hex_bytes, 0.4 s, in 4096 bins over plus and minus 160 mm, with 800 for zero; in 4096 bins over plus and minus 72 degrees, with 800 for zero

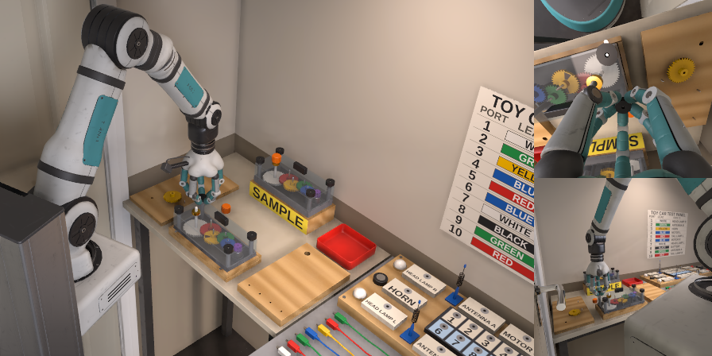R -98 1037 1372, 0 100 0, 42 0 91, 19, tips 0 -18 146, 17 -6 145, 10 15 146, -10 14 146, -16 -6 145. Base. Camera 1928, 4 58 82, 100 -7 0

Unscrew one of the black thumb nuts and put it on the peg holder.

8008008037FF802313F978008008007FF7EF80080E7F77FE8008008007EE80B80C800800800
